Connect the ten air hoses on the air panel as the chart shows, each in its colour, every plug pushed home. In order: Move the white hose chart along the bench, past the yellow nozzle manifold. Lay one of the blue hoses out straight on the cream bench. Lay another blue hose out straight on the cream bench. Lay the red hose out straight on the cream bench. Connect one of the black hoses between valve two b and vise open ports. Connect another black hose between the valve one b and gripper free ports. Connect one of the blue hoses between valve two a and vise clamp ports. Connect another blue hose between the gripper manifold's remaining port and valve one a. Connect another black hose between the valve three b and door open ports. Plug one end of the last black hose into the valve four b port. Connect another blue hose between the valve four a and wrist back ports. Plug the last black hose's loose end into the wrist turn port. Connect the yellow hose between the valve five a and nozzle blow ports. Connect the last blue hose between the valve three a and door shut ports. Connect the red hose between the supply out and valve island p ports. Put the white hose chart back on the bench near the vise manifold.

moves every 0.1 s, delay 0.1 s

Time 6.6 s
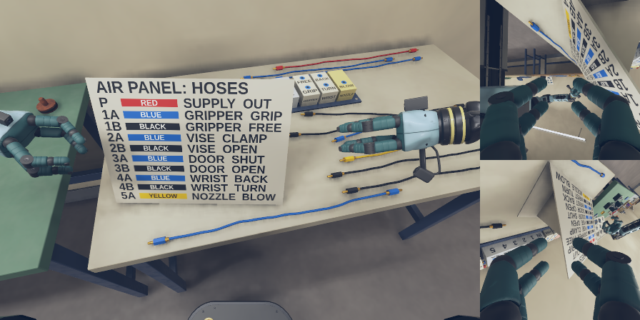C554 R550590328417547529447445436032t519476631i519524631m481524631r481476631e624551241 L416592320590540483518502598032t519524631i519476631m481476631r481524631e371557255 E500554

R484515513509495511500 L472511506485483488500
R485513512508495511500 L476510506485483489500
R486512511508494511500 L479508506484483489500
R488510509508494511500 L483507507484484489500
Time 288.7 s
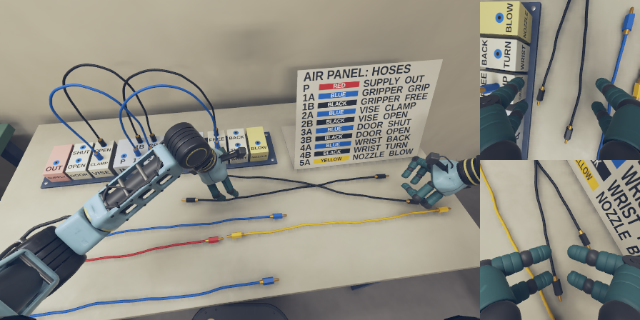C554 R611646331458587525535490593016t519483609i519516609m481516609r481484609e620575245 L487641336525594523521518404092t519554631i519446631m481446631r481554631e415607274 E500554

R507507492491493478500 L502504497486510510500
R505506493491492478500 L503504498486510511500
R504506495490492479500 L503504499486510512500
R503505496490491479500 L502504500486510514500
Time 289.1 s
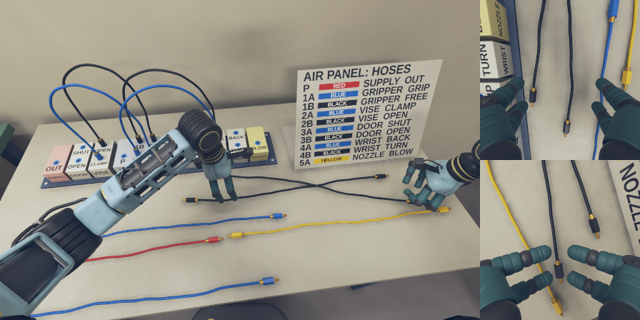C554 R614649329480597513526492596016t519483609i519516609m481516609r481484609e620574247 L488642335516599506508504400092t519554631i519446631m481446631r481554631e422604281 E500554

R501506498489491481500 L502505503488509514500
R500512498492493486500 L501511510491507511500
R499517499495495492500 L500517517495504507500
R499515499 L499515516
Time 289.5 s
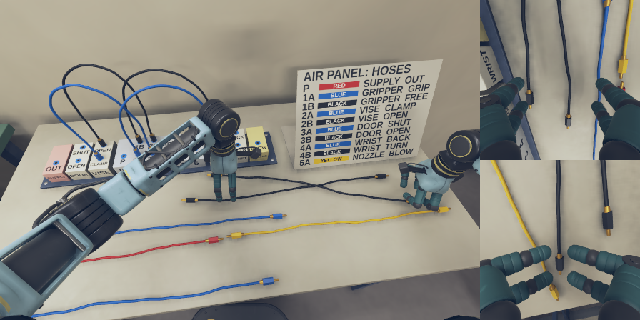C554 R616652328498600501516499599016t519483609i519516609m481516609r481484609e618578252 L489645337502600491499491400092t519554631i519446631m481446631r481554631e431599288 E500554

L499509510
R498503499500500499500
hold
hold
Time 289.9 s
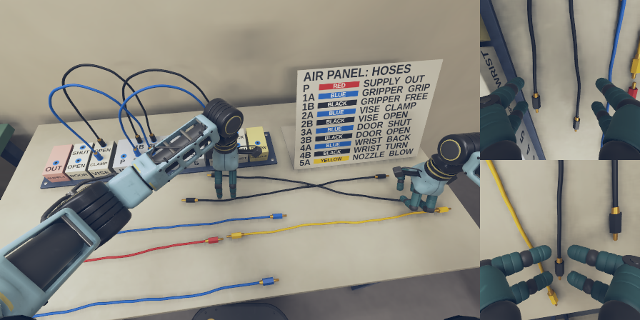C554 R616655327500600500514500599016t519483609i519516609m481516609r481484609e616580253 L488648340500600490498490401092t519554631i519446631m481446631r481554631e435597291 E500554

hold
L499508500501502500500
L499515500501503500500
L499521500501503500500
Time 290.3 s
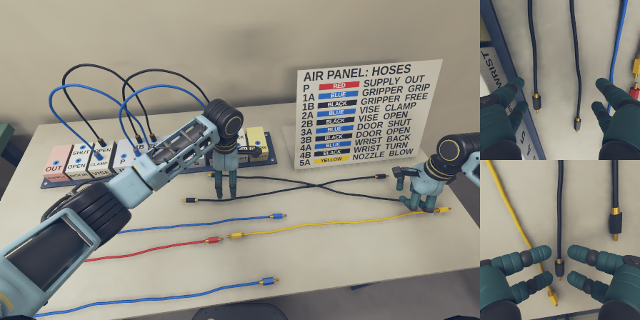C554 R616655328500600500515500599016t519483609i519516609m481516609r481484609e616580253 L488650340500600491497491400092t519554631i519446631m481446631r481554631e435597290 E500554

L499522499
L499519499
L499515497
L499508491
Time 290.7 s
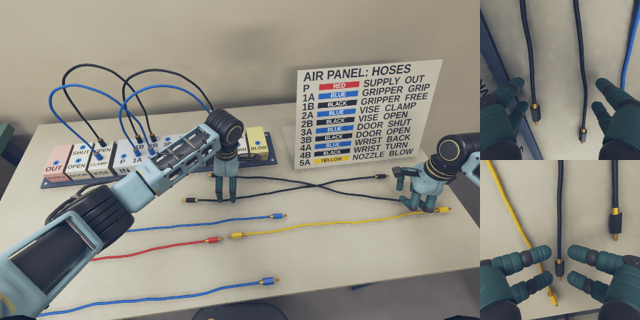C554 R616655328500600500515500599016t519483609i519516609m481516609r481484609e616580253 L488657340499600491495491401092t519554631i519446631m481446631r481554631e436598290 E500554

L498504484
L498501478
L498500475
L498499475e486507491
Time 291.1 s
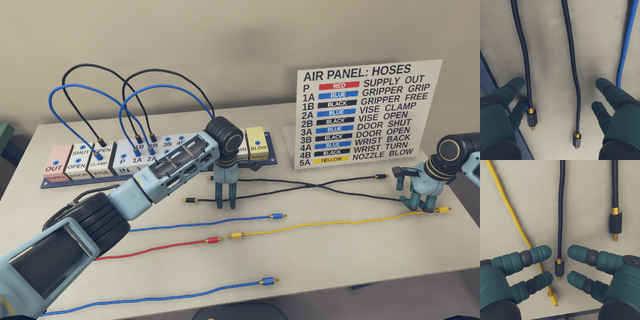C554 R616655328500600500515500599016t519483609i519516609m481516609r481484609e616580253 L488658336500600492495492400092t519554631i519446631m481446631r481554631e434601287 E500554

L498498476
L498496482
L499493489
L499493496
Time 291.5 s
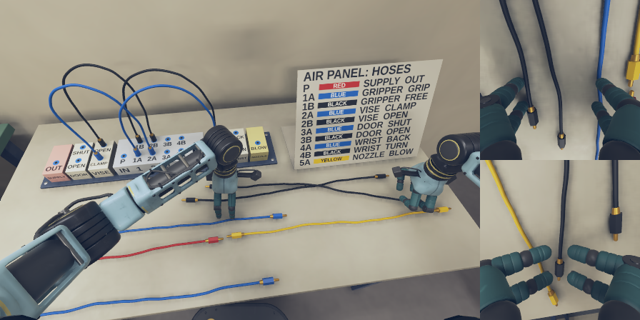C554 R616655328500600500515500599016t519483609i519516609m481516609r481484609e616580254 L488657329500600492495492400092t519554631i519446631m481446631r481554631e429603284 E500554

hold
hold
hold
hold
L499492499t500489499i500511498m500512498r500489498
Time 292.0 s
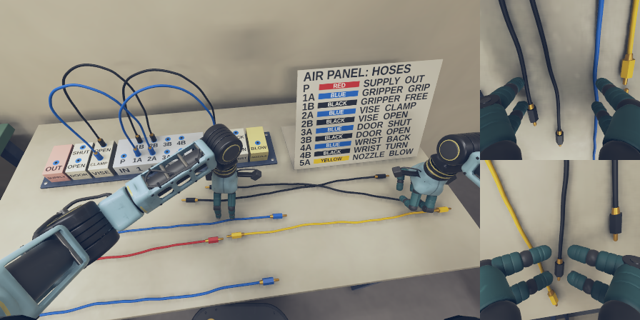C554 R616655328500600500515500599016t519483609i519516609m481516609r481484609e616580253 L488656329500600492495492400092t519554631i519446631m481446631r481554631e429603284 E500554

L499487499t500488496i500512496m500513495r500488496
L499487501t500488491i500512492m500513490r500488492
L499493503501500500500t500483483i500518483m500517483r500482483
L499498504t500486485i500515484m500515485r500485484
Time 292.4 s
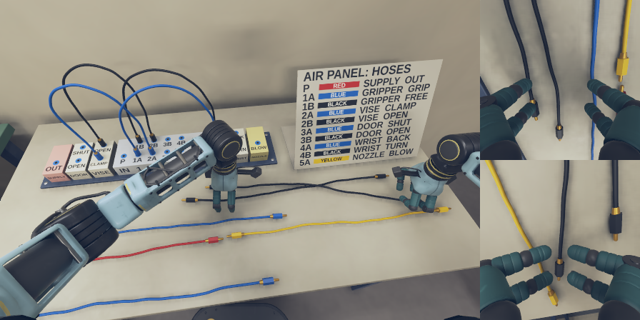C554 R616655328500600500515500599016t519483609i519516609m481516609r481484609e616580254 L488653329500600492495492400065t519540625i519459626m481460624r481541626e429603285 E500554

L499500504t500489488i500512487m500511488r500488487
L499501504501501500500t500492494i500508492m500509493r500492492
L499501504t500491497i500508496m500508496r500492496
L499501505502501500500t500491499i500509498m500509498r500491498
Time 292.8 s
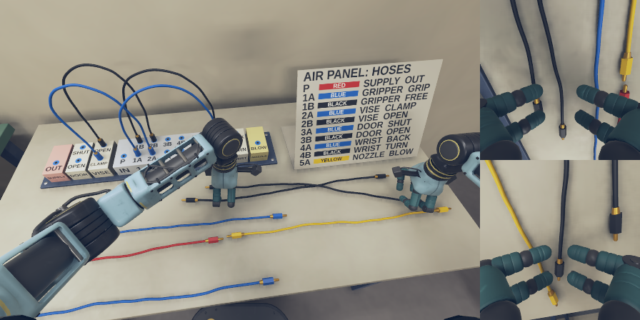C554 R616655328500600500515500599016t519483609i519516609m481516609r481484609e616580253 L488653331500600493495493400033t519524610i519475611m481475610r481525611e429602285 E500554

L499501505t500498498i500504497m500503497r500496497
L499501505502500499500t500492494i500513492m500513492r500487492
L499501504t500497498i500504498m500504498r500496498
L499501504t500493497i500510495m500510495r500490495
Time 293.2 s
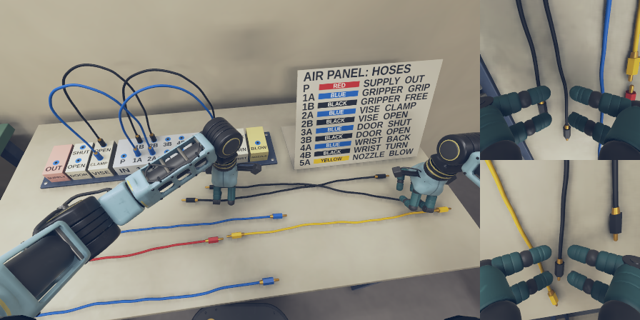C554 R616655328500600500515500599016t519483609i519516609m481516609r481484609e616580253 L488653332500600494494494400015t519516607i519485606m481485606r481515606e429602286 E500554

L499501505502500500500t500502503i500497504m500497504r500503504
L499501505t500502503i500497504r500503504
L499501505
L499501504m500498502
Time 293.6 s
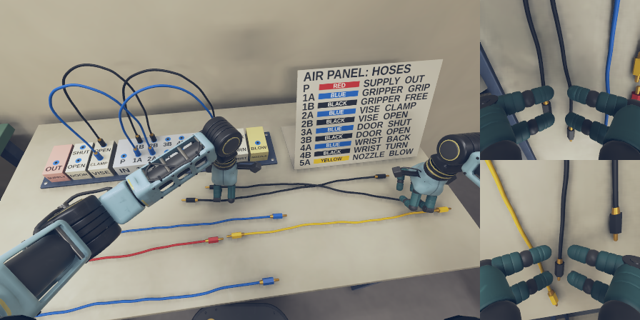C554 R616655328500600500515500599016t519483609i519516609m481516609r481484609e616580253 L488654334500600496494496400014t519516609i519485608m481485608r481515608e430601286 E500554

L499501504502500500500
L499501504
L499500504
L499500505501501500500
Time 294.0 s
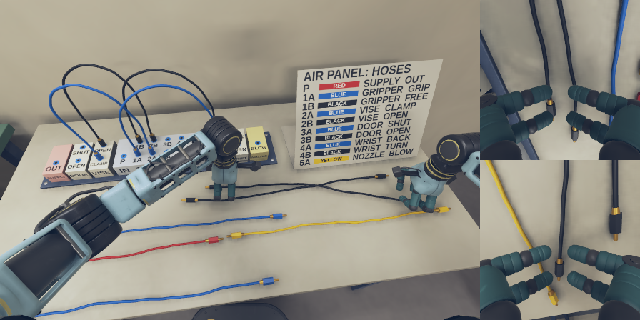C554 R616655328500600500515500599016t519483609i519516609m481516609r481484609e616580253 L488655336500600497494497400016t519516609i519484609m481484609r481516609e430601287 E500554

L499501505501501499500
L499501505502501499500
L499501504
L499501504502500500500
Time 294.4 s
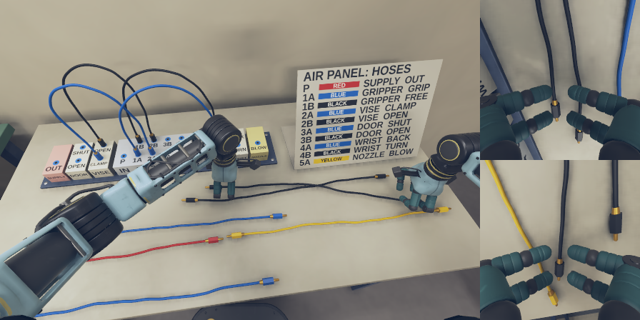C554 R616655328500600500515500599016t519483609i519516609m481516609r481484609e616580253 L488655338500600498493498400016t519516609i519484609m481484609r481516609e431601287 E500554

L499501504
L499500503
hold
hold
